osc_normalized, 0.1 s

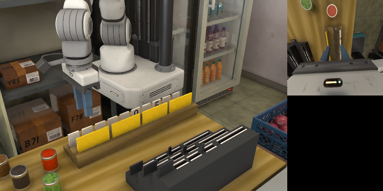R 441 342 143, 0 -1 -100, -9 -100 1, 34. Base. Camera 787 949 558, -59 -64 -49, -73 68 -1

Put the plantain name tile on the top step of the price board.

[0.004, 0.048, -0.104, -0.002, -0.001, -0.005, 0.38, 0.000, 0.000, 0.000]
